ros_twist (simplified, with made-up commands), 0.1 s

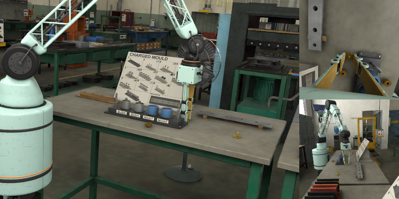R 512 -559 31, 0 0 -100, -100 0 0, 35. Base. Camera -1044 -1097 481, 88 42 -23, 44 -89 8

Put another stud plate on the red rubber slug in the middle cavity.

twist: {linear: {x: 0.000, y: 0.000, z: 0.000}, angular: {x: -0.03, y: -0.02, z: 0.00}}
gripper: {position: 0.035}
cmd_vel: {linear: {x: 0.000, y: 0.000}, angular: {z: 0.00}}
